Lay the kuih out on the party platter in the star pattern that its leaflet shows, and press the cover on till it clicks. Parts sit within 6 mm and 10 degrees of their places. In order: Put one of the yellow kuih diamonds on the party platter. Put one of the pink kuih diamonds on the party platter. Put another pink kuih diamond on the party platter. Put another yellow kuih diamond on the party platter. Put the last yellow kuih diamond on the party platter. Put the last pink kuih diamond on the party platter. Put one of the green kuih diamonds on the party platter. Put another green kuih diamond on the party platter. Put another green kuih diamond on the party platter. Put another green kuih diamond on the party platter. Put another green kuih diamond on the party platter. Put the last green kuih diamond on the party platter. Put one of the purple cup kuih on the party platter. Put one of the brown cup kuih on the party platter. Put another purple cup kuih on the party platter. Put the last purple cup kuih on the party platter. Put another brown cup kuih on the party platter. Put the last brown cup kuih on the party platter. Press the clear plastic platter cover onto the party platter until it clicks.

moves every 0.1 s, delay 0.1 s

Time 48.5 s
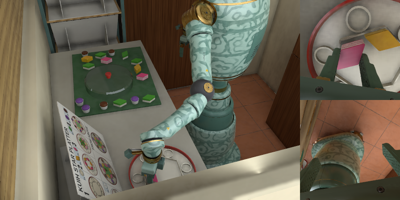C543 R558769646500600500557500582110e620703682 L497754406500600500530500595035e546690459

L499508499
L499505499
L499503499
hold
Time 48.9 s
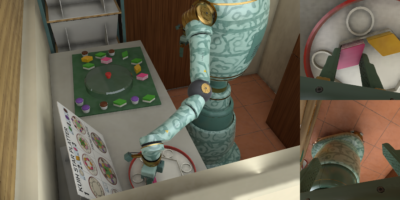C543 R558769646500600500557500582110e620703682 L497758405500600500530500595035e545691459

hold
L500499500
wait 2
L500500500500500500514
L500500500500500500506
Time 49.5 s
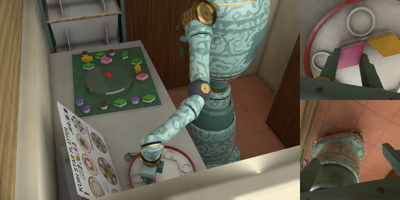C543 R558769646500600500557500582110e620703682 L497758405500600500530500595036e544691459

hold
hold
L500496501
L500490502500501500500
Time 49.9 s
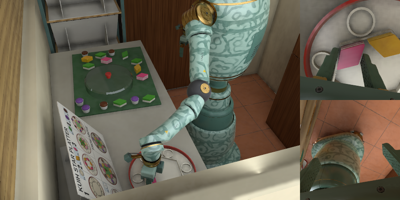C543 R558769646500600500557500582110e620703682 L497758405500600500530500595041e545690459

L500487510500504500500
L499489523500507500500
L498492536500511500509
L498493546501514500500
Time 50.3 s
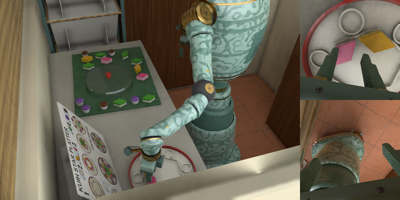C543 R558769646500600500557500582110e620703682 L496753412499600499537501593041e553692461

L497493552501517500500
L497494554501518499500e521507509
L497495553501518499500e516506508
L496495552501519500500e513503506
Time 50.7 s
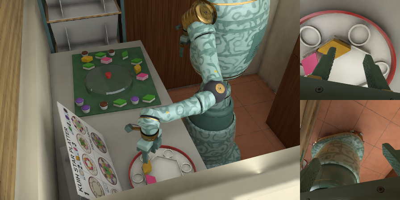C543 R558769646500600500557500582110e620703682 L495750434500600499559501581050e563695464

L496495550501519500500e510501504
L497495549502519499500e506500502
L497495549502519499500
L497495548501519500500
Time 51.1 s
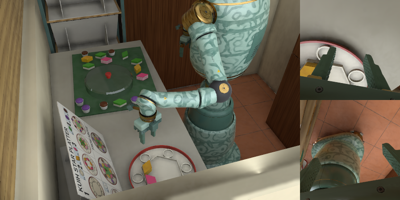C543 R558769646500600500557500582110e620703682 L494748456500600499579501561050e567695466

L497495547501519500500
L497495546501519499500e493501498
L497496545501519499500
L496496545501518500500
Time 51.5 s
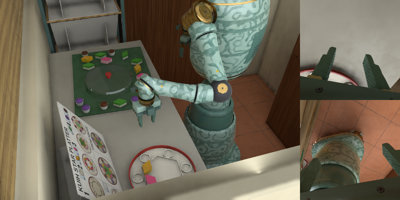C543 R558769646500600500557500582110e620703682 L493746478500600499594500533050e564695465

L496495546501518500500
L497495546501519500500e479501496
L497496545501519500500e475503498
L497497545501519500500e470502498
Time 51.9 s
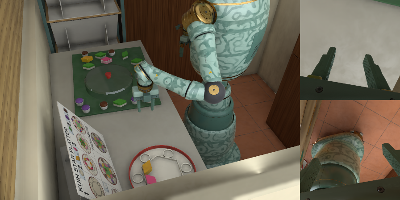C543 R558769646500600500557500582110e620703682 L492744495500600499600500510050e556696463

L496497546501519500500e464500498
L496496547500519500500e459501501
L497496547500519500500e455502504
L497497548501518500500e451502508
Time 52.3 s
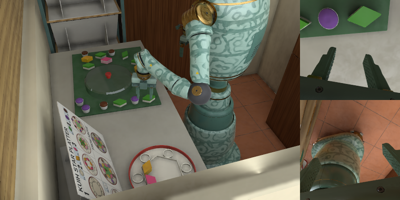C543 R558769646500600500557500582110e620703682 L491743515499600499598500481050e538696464

L496498549501518499500e449504515
L496498549501519499500e451507523
L496498551501519500500e455511530
L497499553501519500500e460517538
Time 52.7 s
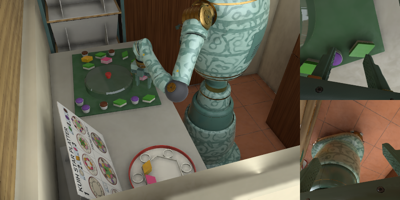C543 R558769646500600500557500582110e620703682 L489742536500600498589500455050e517699473

L496500554501518500500e467520545
L496501555501518500500e473521550
L497503552501517500500e477516547
L497505545501514500500e481509540
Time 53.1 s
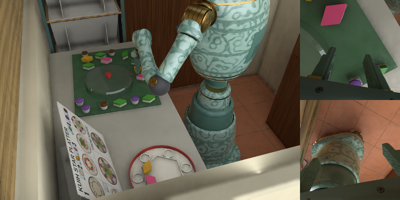C543 R558769646500600500557500582110e620703682 L488743561499600498572499431050e504706494

L498507533501510500500e491508529
L499510518
L500510507501502500500
hold
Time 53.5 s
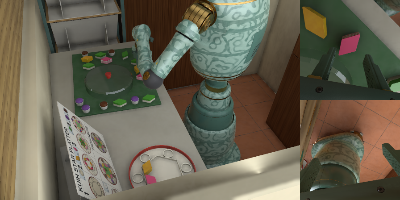C543 R558769646500600500557500582110e620703682 L487746570500600499566499425050e503710502

hold
hold
L500508500
L500516500
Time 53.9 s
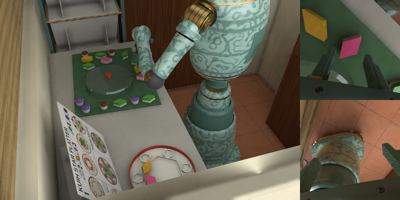C543 R558769646500600500557500582110e620703682 L487747570499600499565500424050e504711502

L500519500
L500519499
L500515499
L500510500e510506501
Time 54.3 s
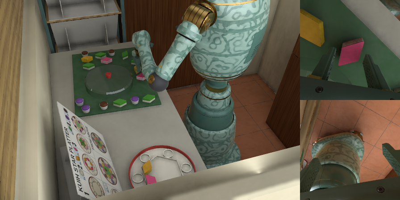C543 R558769646500600500557500582110e620703682 L487756570500600499565499424050e509714503

L500505501e507505501
L501502500500500501500
hold
hold
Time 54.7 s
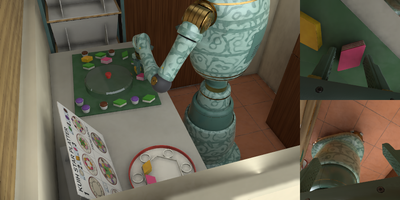C543 R558769646500600500557500582110e620703682 L487758570499600499565500424050e511715503

hold
L500499500500500500482
hold
hold
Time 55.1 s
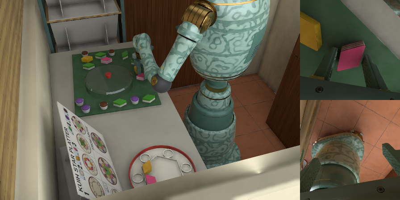C543 R558769646500600500557500582110e620703682 L487758570499600499565500424035e511715503

hold
L501496497500500500496
L502489492500499500500
L504485481500496500500
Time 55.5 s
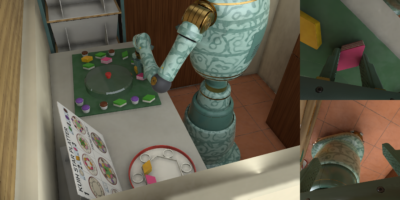C543 R558769646500600500557500582110e620703682 L488755568499600500566501425035e510714501

L508485467500494500500
L511488455500492499500e510480454
L512490449500491499500e516476449
L512493447500491499500e520471448
